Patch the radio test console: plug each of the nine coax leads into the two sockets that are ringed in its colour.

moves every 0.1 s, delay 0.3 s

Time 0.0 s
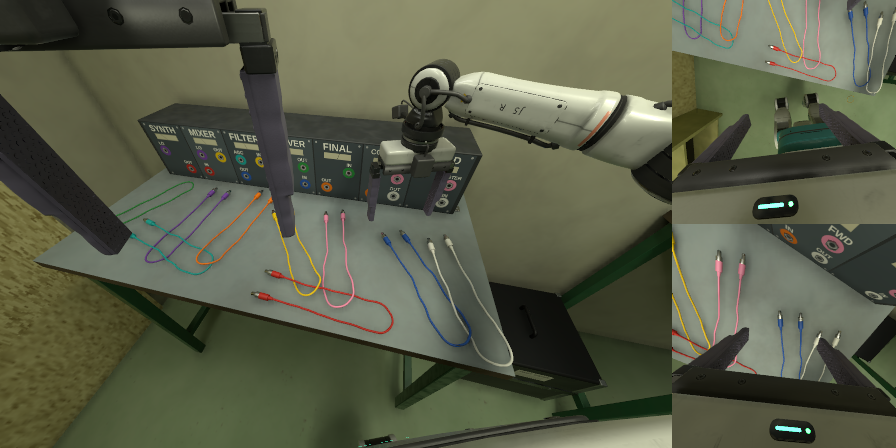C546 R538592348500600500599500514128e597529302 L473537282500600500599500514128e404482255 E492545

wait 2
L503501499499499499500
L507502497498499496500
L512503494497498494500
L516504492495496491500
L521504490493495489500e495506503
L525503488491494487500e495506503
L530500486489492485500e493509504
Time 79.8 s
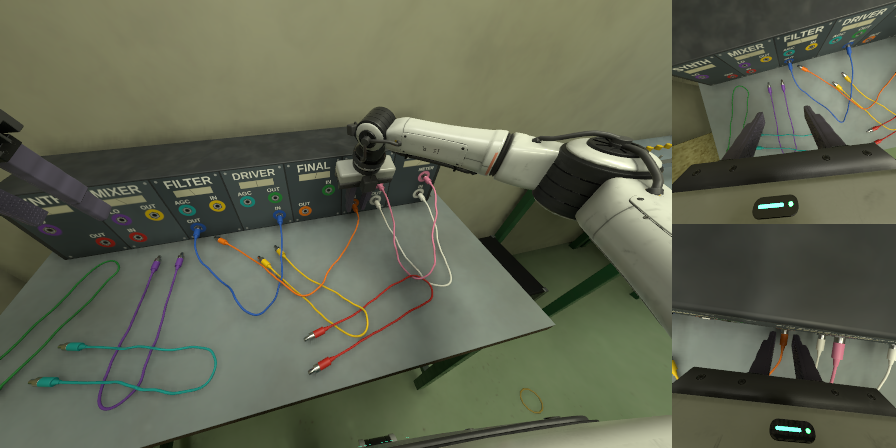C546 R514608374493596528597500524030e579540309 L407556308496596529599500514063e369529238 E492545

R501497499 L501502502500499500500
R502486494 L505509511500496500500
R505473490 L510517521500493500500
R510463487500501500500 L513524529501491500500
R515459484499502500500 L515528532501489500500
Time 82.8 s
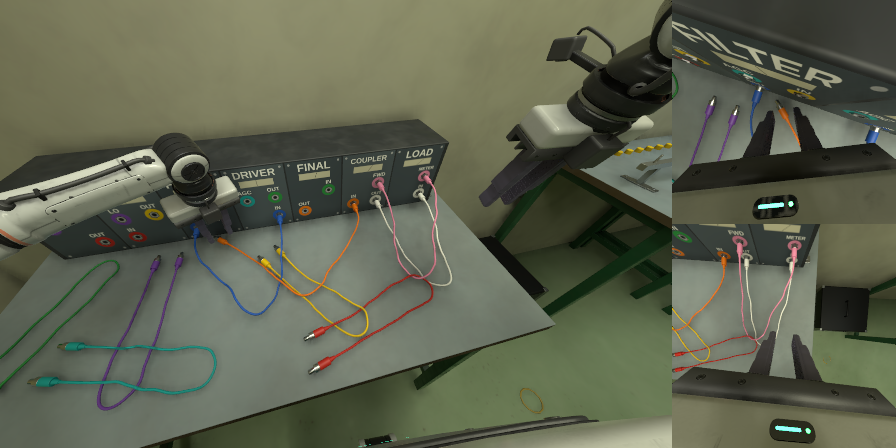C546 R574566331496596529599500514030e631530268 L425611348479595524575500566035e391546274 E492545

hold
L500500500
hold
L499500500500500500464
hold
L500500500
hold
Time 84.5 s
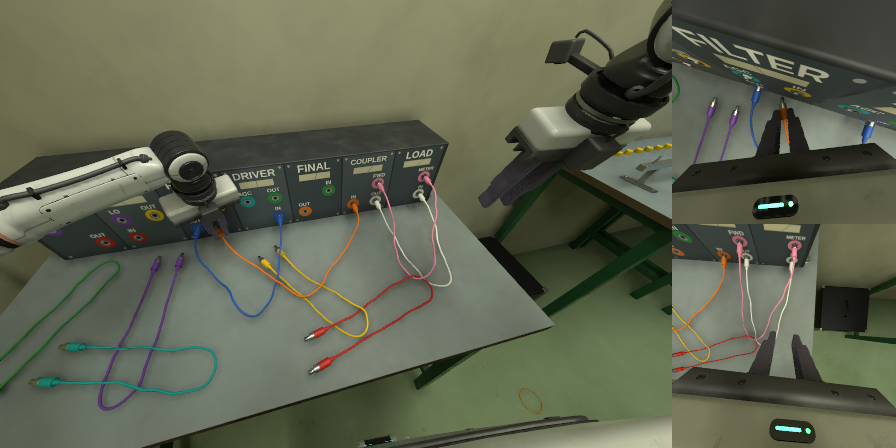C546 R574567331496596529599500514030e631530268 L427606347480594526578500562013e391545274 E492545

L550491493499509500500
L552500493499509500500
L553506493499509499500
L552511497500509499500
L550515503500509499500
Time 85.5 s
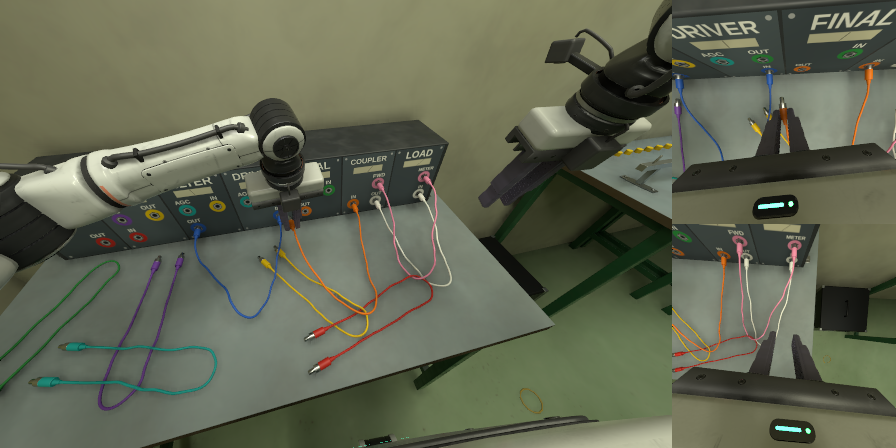C546 R574567331496596529599500514030e631529268 L477598345490596528595500532013e418541290 E492545

L498510515
L498504508
hold
hold
hold
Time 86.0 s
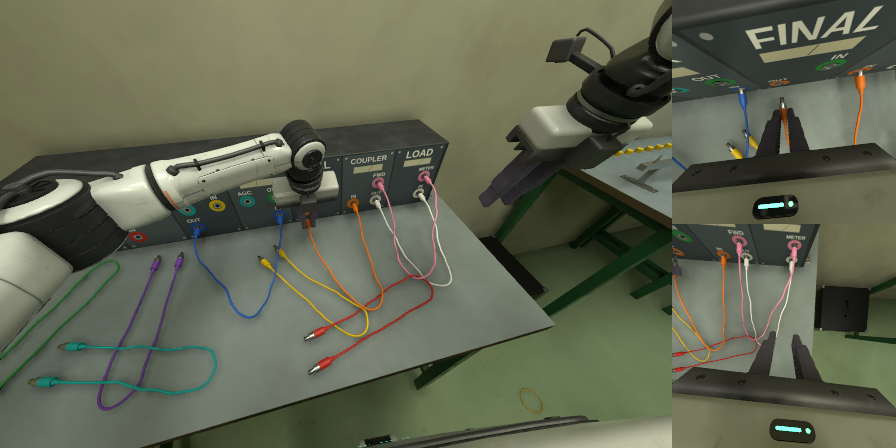C546 R574567331496596529599500514030e631529268 L482608357493596528597500524013e427544292 E492545

L498499508502500500500
L495499515503500500500
L495500517502500500500
L497500516
L496500517501500500500
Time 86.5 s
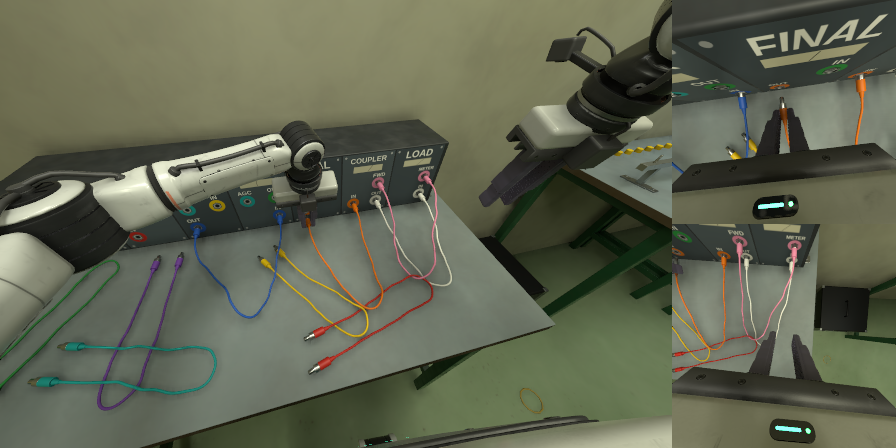C546 R574567332496596529599500514030e631529268 L481608359493595530597500524013e427545292 E492545

L495499520
L495499518
L496499512
L498499505
L500498498
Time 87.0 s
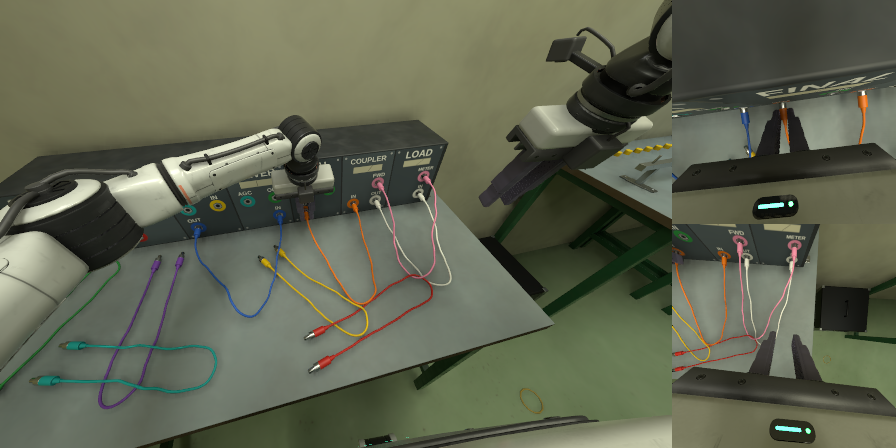C545 R574566332496596529599500514030e631529269 L480608366493596529597500524013e431545294 E492545

L500498496
hold
hold
L500499499500500500500
hold
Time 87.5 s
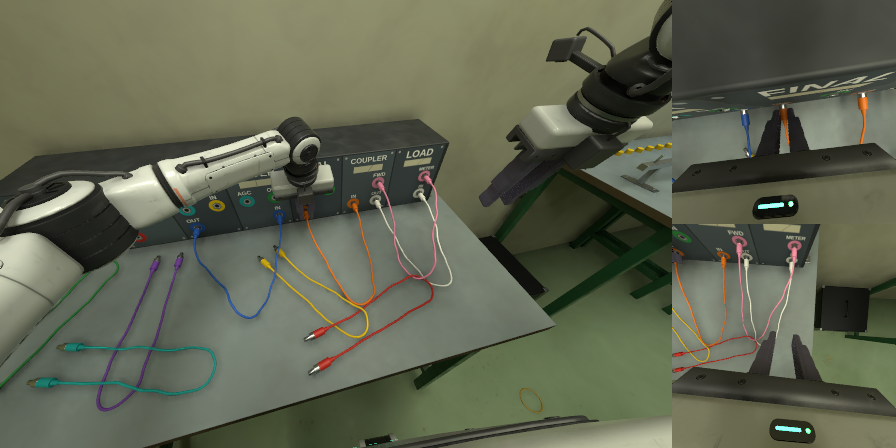C546 R574567331496596529599500514030e631529268 L480608364493594532597499524013e429545292 E492545

hold
hold
L500500500
hold
hold
hold
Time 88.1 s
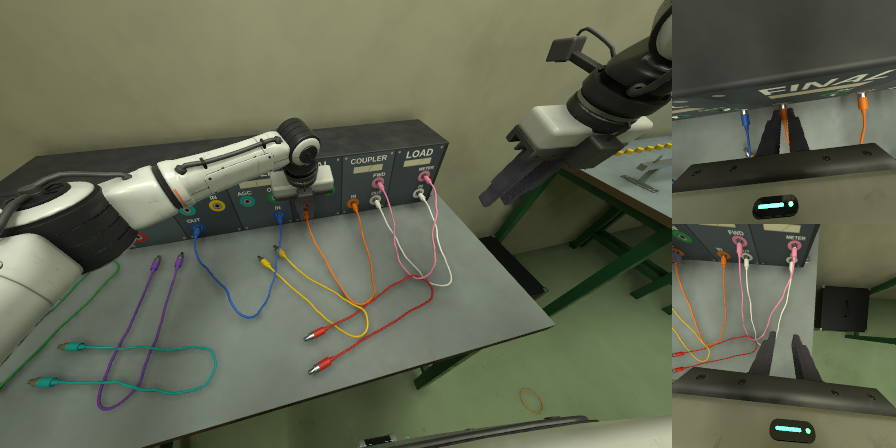C546 R574567331496596529599500514030e631529268 L480608365493594532597499524013e429545292 E492545

L500500500500500500517
hold
hold
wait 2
L500493495
L500481489499499501500
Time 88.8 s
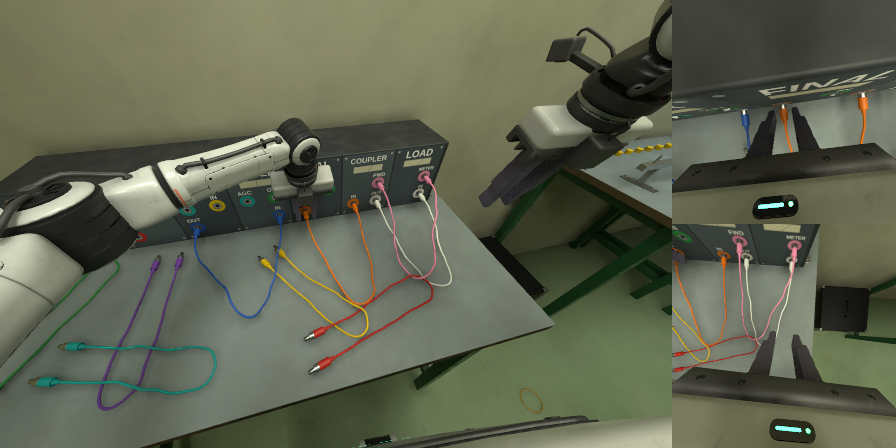C546 R574567331496596529599500514030e631529268 L480608365493594532597499524030e429545292 E492545

L495471483499496501500
L489466477500491500500
L480468472500487500500
L471475468499486500500e471488493
L464483467498486500500e467492489
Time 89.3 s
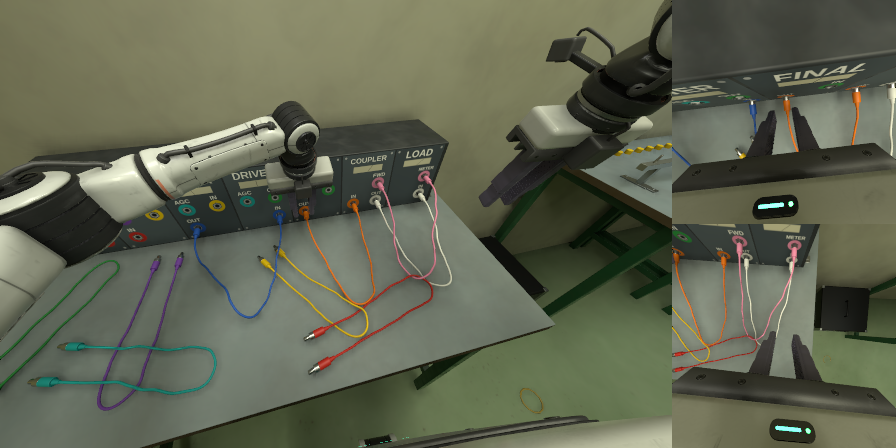C546 R574567331496596529599500514030e631529268 L478596358491594532595499530030e424540292 E492545

L460490468498486500500e465498486
L458495469499486500500e463501483
Re500500500 L457499469499486500500e463493480
L457501469499486500500e465489478
L457501469498486500500e465494475
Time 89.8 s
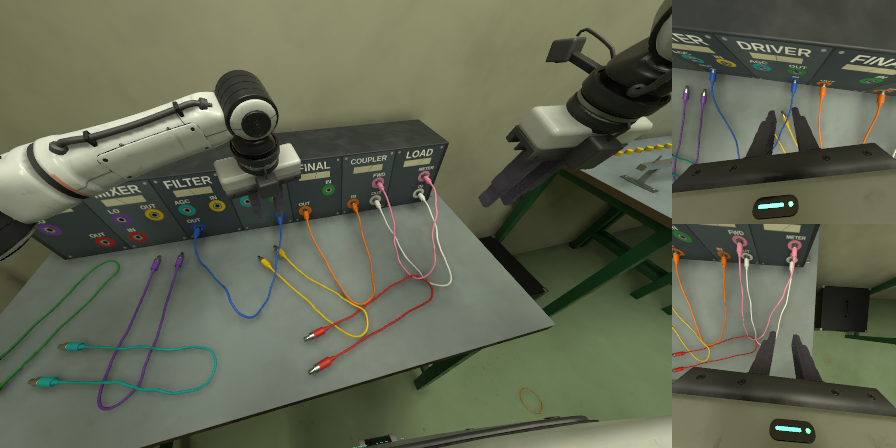C546 R574567331496596529599500514030e631529268 L461588342484595528586499552030e410537287 E492545

L457501469498486500500e466492472
L457501469499486500500e467491469
L457500469499486500500e470495468
L457501470498486500500
L457501470498486500500
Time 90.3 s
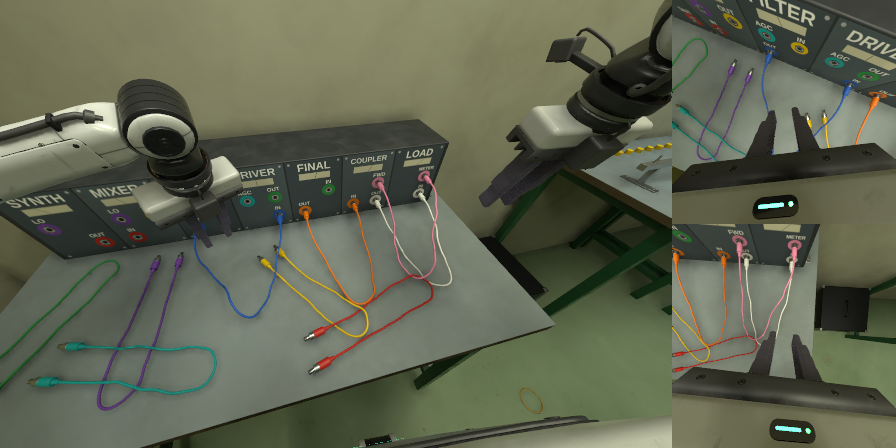C546 R574566331496596529599500514030e631529268 L437587325478595522569499572030e390533273 E492545

L458500470499486500500
L458500470499486500500
L458500470499486500500
L458502470499486500500
L458505470499486500500
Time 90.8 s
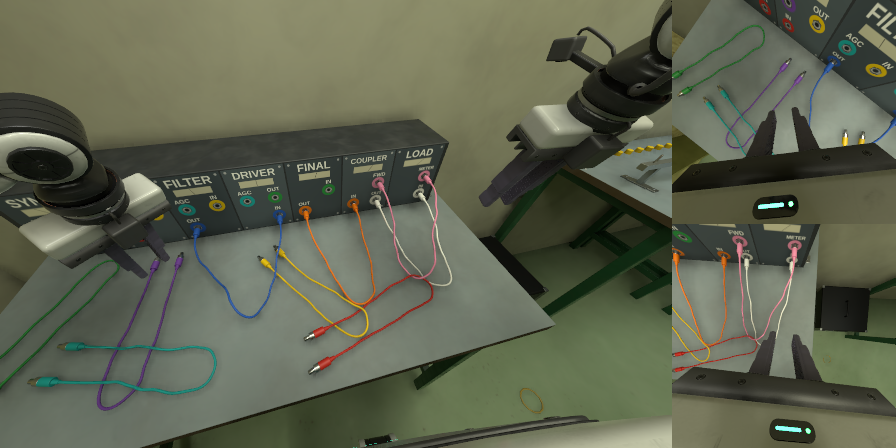C546 R574566331496596529599500515030e631529268 L414588308474595515547499588030e374533253 E492545

L459510471500486500500
L461515472500487500500
L465523475499487500500
L471532479499487500500
L480535486500488501500
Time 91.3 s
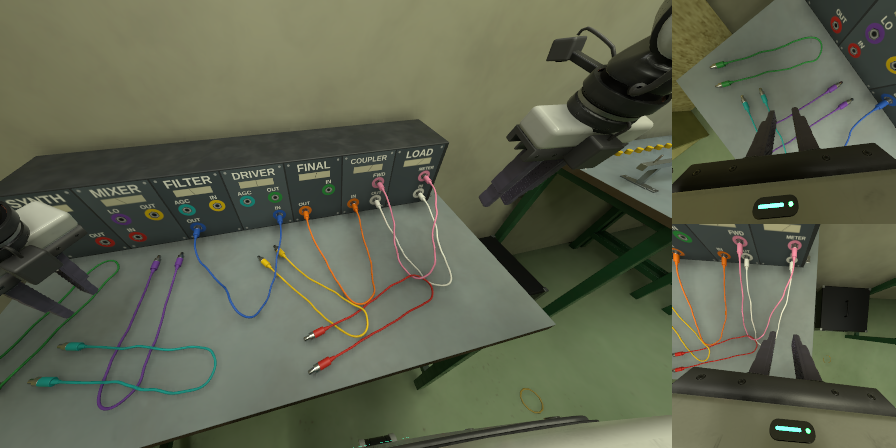C546 R574566331496596529599500515030e631529268 L391591291472596507522499597030e366536229 E492545

L490531493500491501500
L496526497500495500500
L499523499500498500500
L500519500
L501516500
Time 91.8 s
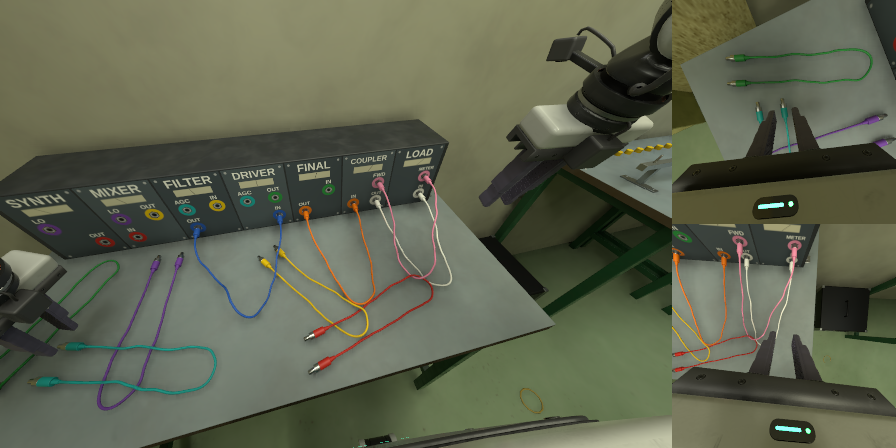C546 R574566331496596529599500514030e631529268 L379608283471596500502500600030e365538216 E492545

L501510500
L500504500
hold
hold
L500500500500500500470
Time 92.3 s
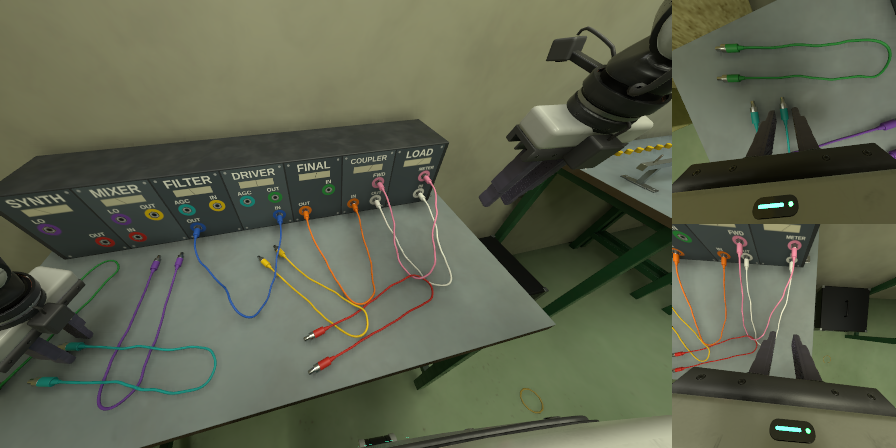C546 R574566331496596529599500514030e631529268 L379616282471596500501500600030e365540216 E492545

hold
hold
hold
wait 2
L500497500
L501486501500501500500
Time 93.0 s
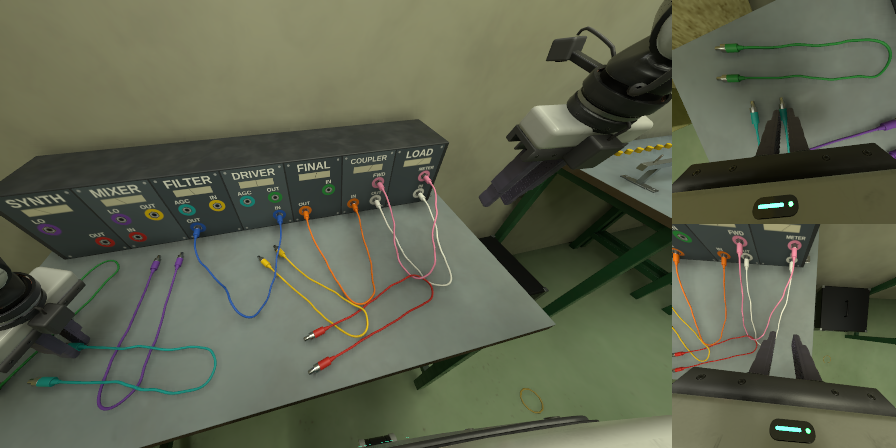C546 R574566331496596529599500514030e631529268 L379616282471596500501500600013e365540216 E492545

L502473502500503500500
L505461504500509500500
L510455508500515500500
L517455512500517500500
L524459516499517500500
L531467521499517500500e503492531
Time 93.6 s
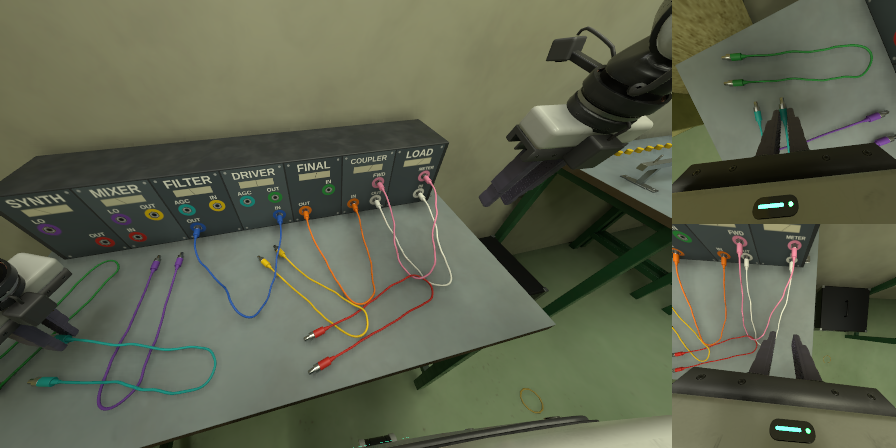C546 R574566331496596529599500514030e631529268 L380605284471596502508500600013e365538215 E492545

L536474525500517500500e505490537
L540482526500518500500e508491541
L542489527500518500500
L543495529500517500500
L544499529500517499500
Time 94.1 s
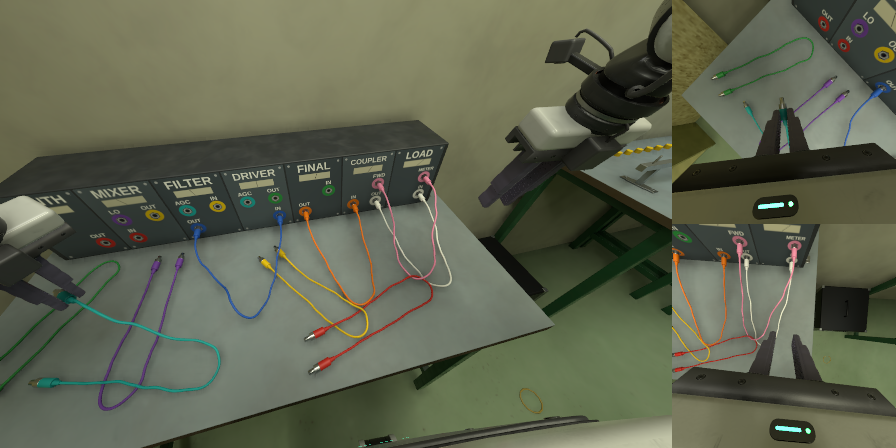C546 R574567332496596529599500514030e631529268 L395585294473596512540500592013e366535229 E492545

L544502529501518499500
L543504529501518499500e520496535
L541505530501517500500
L540505533501517500500
L538507535500518499500
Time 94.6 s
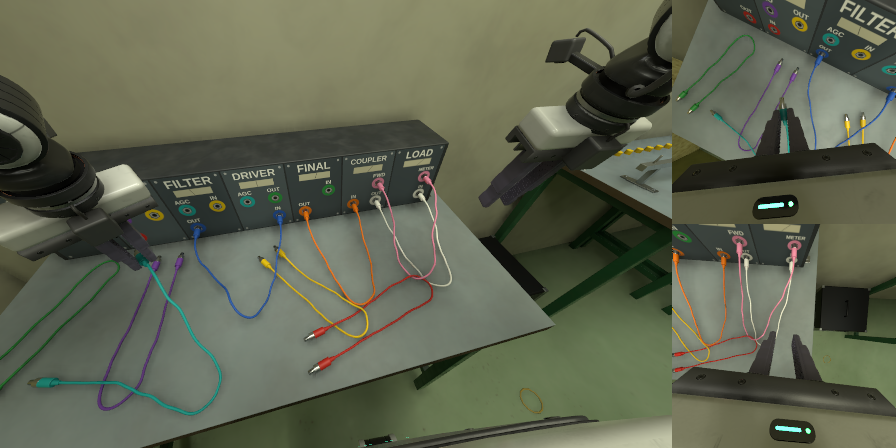C546 R574567331496596529599500514030e631529268 L419582309479596520569501573013e374533252 E492545

L535509537500518499500
L530511540501518499500
L524512541501517500500
L515511537501514500500
L507511531501511500500
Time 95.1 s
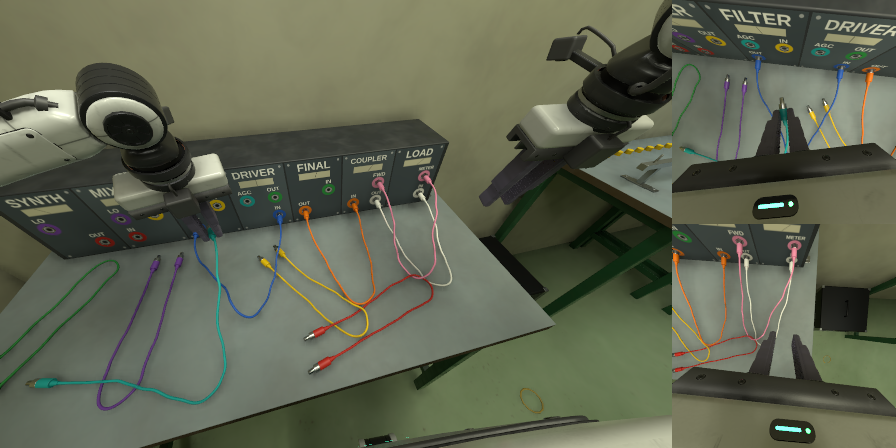C546 R574566331496596529599500514030e631529268 L440585328486596525589501546013e387533271 E492545

L500509523e505502504
L497506515501501499500
L498503508
hold
hold
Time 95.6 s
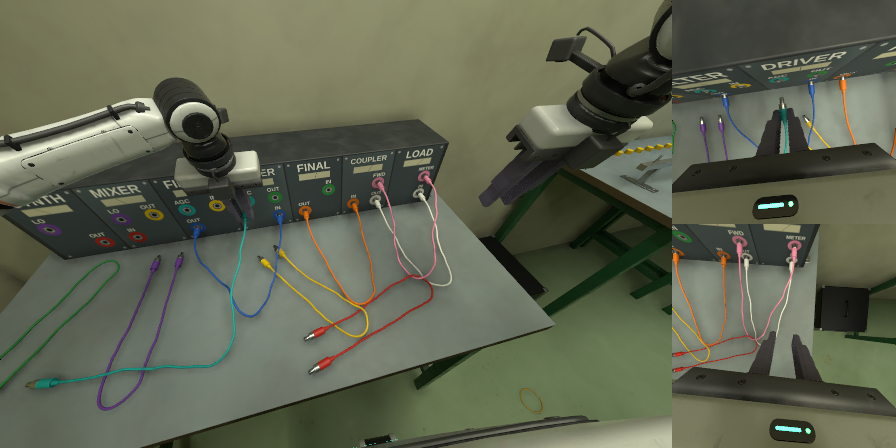C546 R574567331496596529599500514030e631529268 L448592346493596528597501524013e396536279 E492545

hold
hold
L499500501
L498500508
L496500515
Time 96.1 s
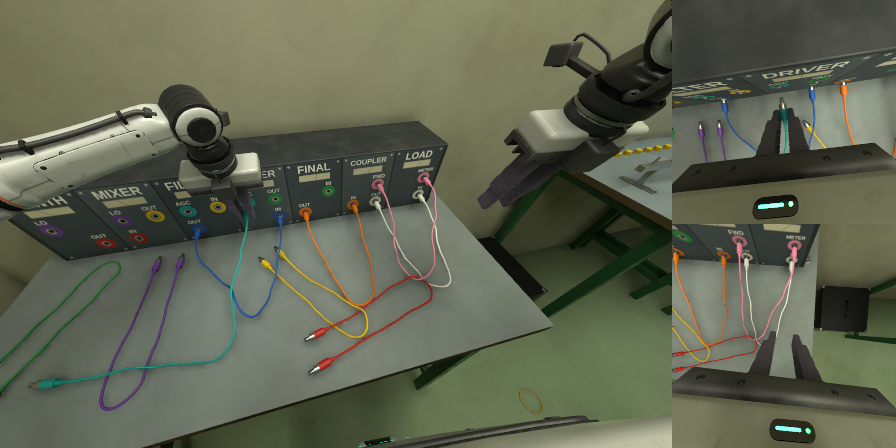C546 R574568331496596529599500514030e631530268 L447593349493596528597500524013e397537279 E492545

L496500517501501501500
L497500516
L496500517
L495499519
L496500518
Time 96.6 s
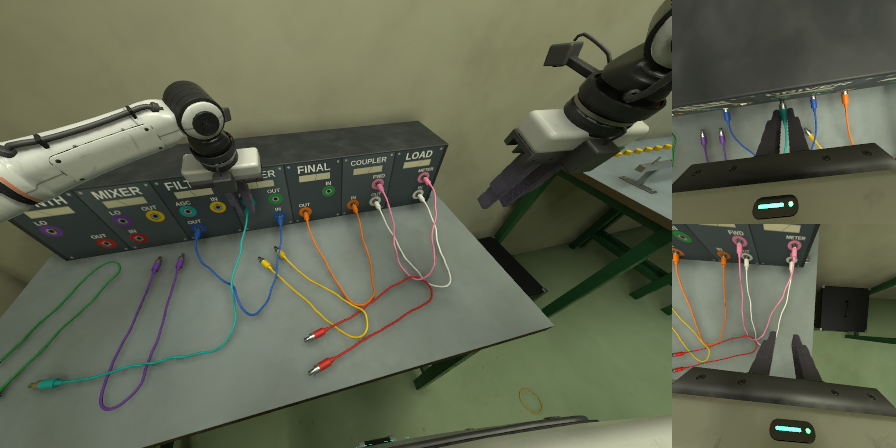C546 R574568331496596529599500514030e631530268 L446594354493596528597500523013e399537281 E492545

L497499513
L498499506
L500499499
L501499497
hold
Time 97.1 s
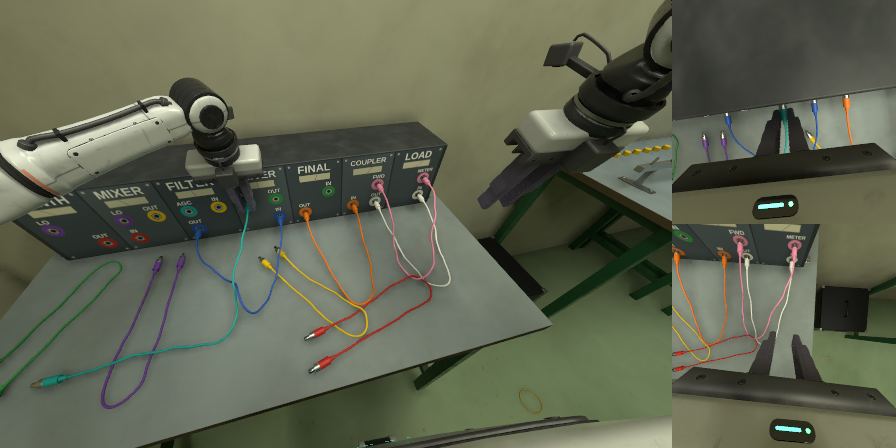C545 R574568332496596529599500514030e631530268 L445594357493596526597501523013e402537283 E492545

hold
L500499499
hold
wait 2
L500500500
hold
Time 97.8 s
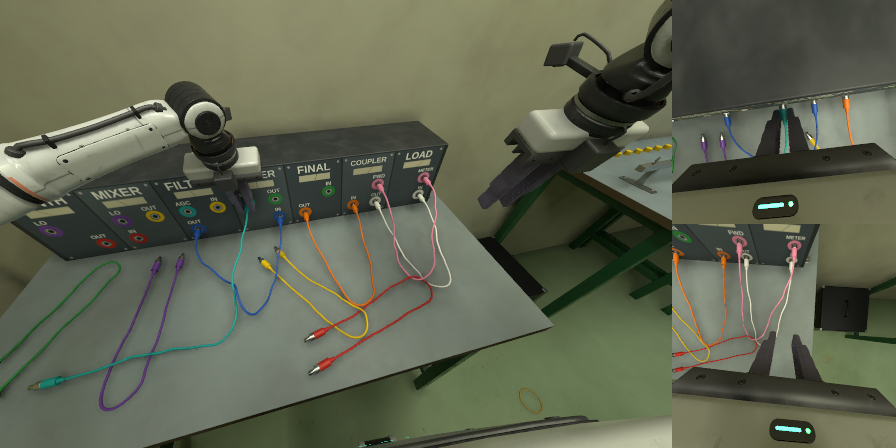C546 R574568331496596529599500514030e631530268 L445594356493595529597500523013e400538281 E492545

hold
hold
L500500499500500500517
hold
hold
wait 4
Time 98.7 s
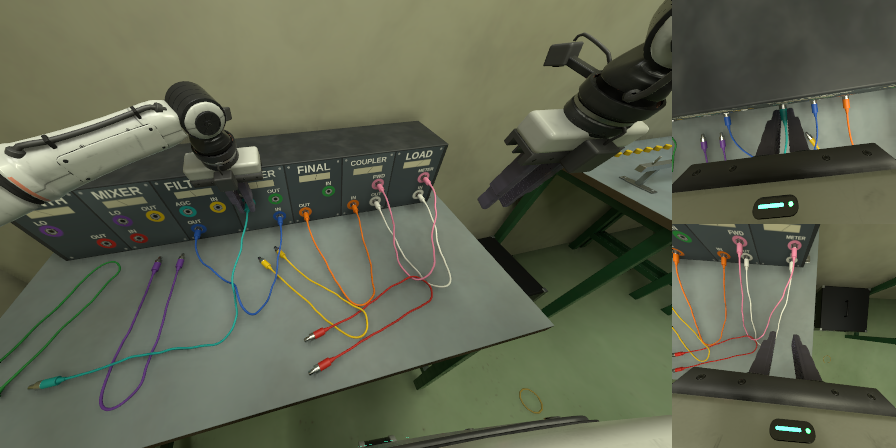C546 R574568331496596529599500514030e631530268 L445594356493595529597500523013e400538281 E492545

L501495494
L503488484500499500500
L503482474500491500500
L500481466499480500500
L494486461499474500500
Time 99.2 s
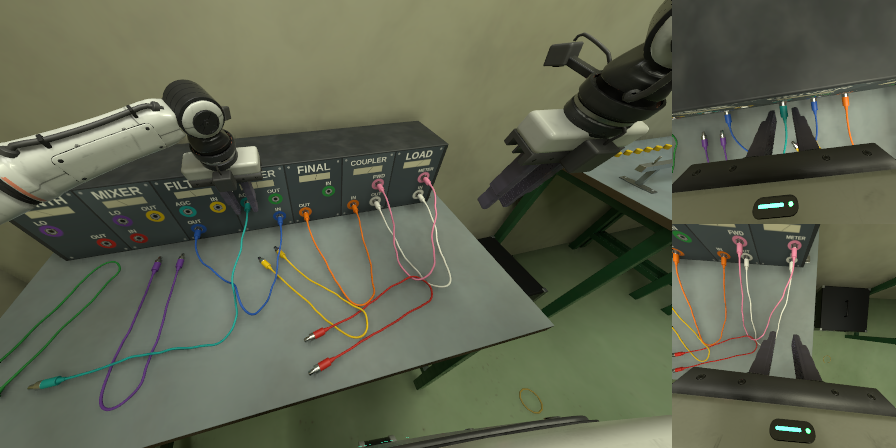C546 R574568331496596529599500514030e631530268 L445592354493595529597500524030e399538281 E492545

L487494460500472500500
L480501461500472500500e484495487
L474505463499472500500e482489484
L469505466499471500500e481491482
L466503468499471500500e480488479
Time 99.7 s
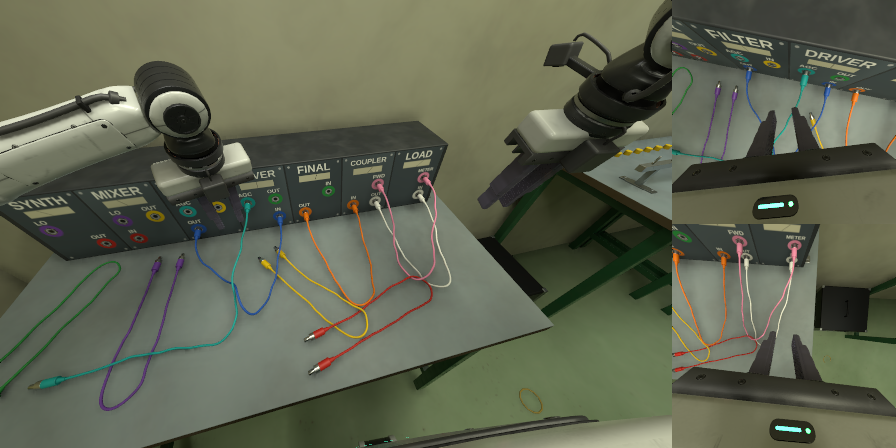C546 R574568331496596529599500514030e631530268 L442586334482595524580500560030e394535277 E492545

L465501470499472499500e482487478
L465499471499473500500e481489476
L468498475499475500500e484492478
L473497480499479500500
L482498487499486500500
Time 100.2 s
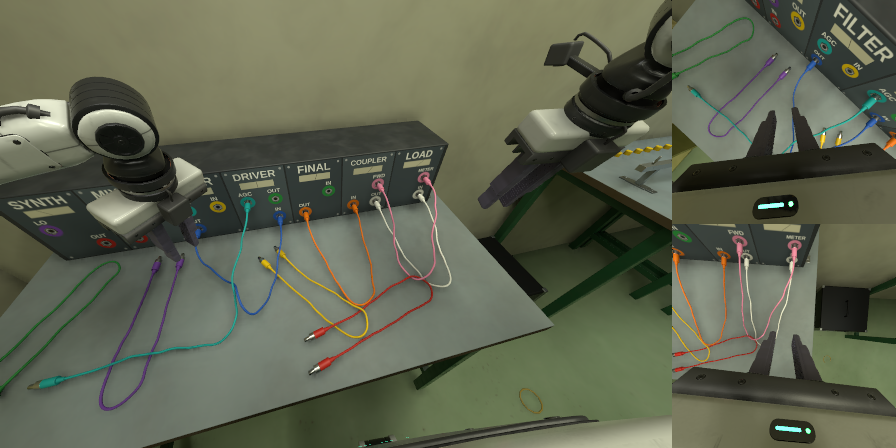C546 R574568331496596529599500514030e631530268 L423587315472595510532500595030e381528263 E492545

L493499495
hold
hold
L500500500
hold
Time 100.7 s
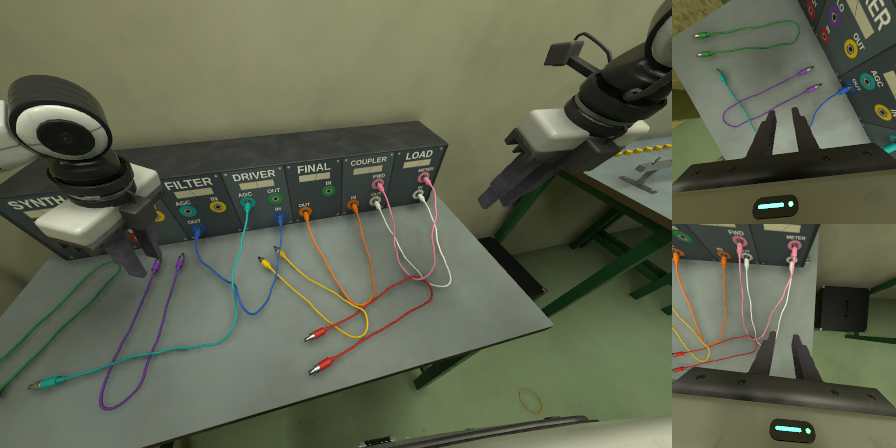C546 R574568331496596529599500514030e631530268 L415586309471596503511500599030e378527257 E492545

B500500505
B500500516
B500500524
B500500521
hold
hold
